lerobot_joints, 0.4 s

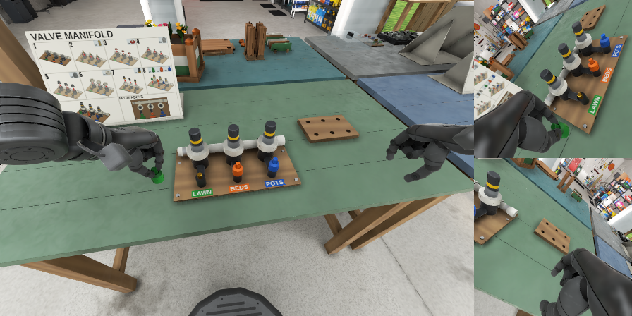R joints 142 102 -109 131 -99 82 -150, 363 -402 123, 0 0 -100, 100 -1 0, 29, tips 14 16 124, 15 77 126, 7 43 74, -10 40 66, -22 39 60. L joints 112 60 -90 133 77 -69 49, 409 148 110, 0 0 -100, -88 48 0, 0, tips 15 -39 124, 16 -60 125, 7 -45 63, -10 -42 56, -22 -42 51. Torso joints 208. Base. Head -6 41. Camera 138 -9 440, 66 -7 -75, -10 -100 1
{"right_j1.pos": 141.7, "right_j2.pos": 101.9, "right_j3.pos": -109.0, "right_j4.pos": 130.9, "right_j5.pos": -99.0, "right_j6.pos": 82.2, "right_j7.pos": -149.9, "right_grip.pos": 30, "right_thumb_x.pos": 14.3, "right_thumb_y.pos": 16.2, "right_thumb_z.pos": 123.9, "right_index_x.pos": 15.1, "right_index_y.pos": 76.8, "right_index_z.pos": 125.6, "right_middle_x.pos": 6.6, "right_middle_y.pos": 43.3, "right_middle_z.pos": 74.0, "right_ring_x.pos": -9.9, "right_ring_y.pos": 39.9, "right_ring_z.pos": 66.3, "right_little_x.pos": -21.6, "right_little_y.pos": 38.7, "right_little_z.pos": 59.8, "left_j1.pos": 112.3, "left_j2.pos": 59.7, "left_j3.pos": -90.2, "left_j4.pos": 133.1, "left_j5.pos": 77.1, "left_j6.pos": -68.7, "left_j7.pos": 49.5, "left_grip.pos": 0, "left_thumb_x.pos": 15.2, "left_thumb_y.pos": -38.6, "left_thumb_z.pos": 123.9, "left_index_x.pos": 16.3, "left_index_y.pos": -60.2, "left_index_z.pos": 124.9, "left_middle_x.pos": 6.6, "left_middle_y.pos": -45.3, "left_middle_z.pos": 62.8, "left_ring_x.pos": -10.3, "left_ring_y.pos": -42.1, "left_ring_z.pos": 56.2, "left_little_x.pos": -22.0, "left_little_y.pos": -41.8, "left_little_z.pos": 50.8, "t1.pos": 207.6, "forward.pos": 0.0, "left.pos": 0.0, "turn_left.pos": 0.0, "pan.pos": -5.7, "tilt.pos": 41.2}

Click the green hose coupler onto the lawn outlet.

{"right_j1.pos": 141.5, "right_j2.pos": 102.0, "right_j3.pos": -109.1, "right_j4.pos": 130.9, "right_j5.pos": -99.1, "right_j6.pos": 82.0, "right_j7.pos": -149.9, "right_grip.pos": 30, "right_thumb_x.pos": 14.4, "right_thumb_y.pos": 16.2, "right_thumb_z.pos": 124.0, "right_index_x.pos": 15.4, "right_index_y.pos": 76.6, "right_index_z.pos": 125.3, "right_middle_x.pos": 6.6, "right_middle_y.pos": 43.7, "right_middle_z.pos": 73.5, "right_ring_x.pos": -9.9, "right_ring_y.pos": 40.0, "right_ring_z.pos": 66.0, "right_little_x.pos": -21.3, "right_little_y.pos": 38.6, "right_little_z.pos": 59.8, "left_j1.pos": 111.3, "left_j2.pos": 41.5, "left_j3.pos": -91.4, "left_j4.pos": 125.8, "left_j5.pos": 71.7, "left_j6.pos": -70.1, "left_j7.pos": 60.6, "left_grip.pos": 0, "left_thumb_x.pos": 16.1, "left_thumb_y.pos": -49.3, "left_thumb_z.pos": 120.3, "left_index_x.pos": 17.7, "left_index_y.pos": -49.8, "left_index_z.pos": 121.6, "left_middle_x.pos": 6.6, "left_middle_y.pos": -45.3, "left_middle_z.pos": 62.7, "left_ring_x.pos": -10.5, "left_ring_y.pos": -42.4, "left_ring_z.pos": 56.0, "left_little_x.pos": -21.4, "left_little_y.pos": -41.9, "left_little_z.pos": 51.4, "t1.pos": 208.6, "forward.pos": 0.1, "left.pos": 0.1, "turn_left.pos": 0.0, "pan.pos": -5.7, "tilt.pos": 41.2}
